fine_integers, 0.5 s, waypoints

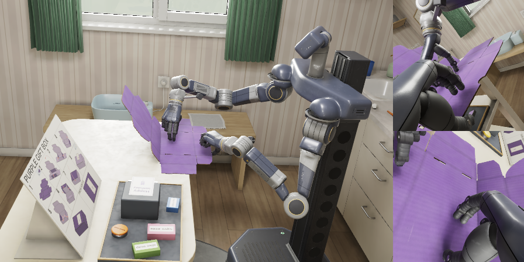R 540 -174 857, 1 0 -100, 40 92 0, 52, tips 14 12 124, 24 79 125, 6 79 125, -10 40 66, -21 39 60. L 412 -55 850, 27 -51 -82, -38 73 -57, 42, tips 17 -17 125, 23 -74 125, 7 -74 126, -10 -40 66, -22 -40 59. Base. Camera 865 1623 1747, -21 -88 -43, -98 20 7
53966,-17428,85698,6370,30706,38,5153,1426,1223,12401,2359,7896,12506,632,7856,12490,-970,3999,6634,-2146,3897,5975,41233,-5460,84962,-6892,27839,-8728,4172,1690,-1733,12476,2349,-7409,12507,661,-7400,12565,-968,-4015,6580,-2156,-3952,5919,0,0,0

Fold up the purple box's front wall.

53850,-17512,84138,6383,30793,44,4751,1631,1744,12481,2353,7883,12534,634,7908,12556,-974,4000,6640,-2127,3898,5984,42569,-5597,88412,-6940,27785,-8743,2936,1253,-2232,12381,2348,-7428,12510,658,-7419,12570,-970,-4017,6562,-2140,-3954,5914,13,-25,-2
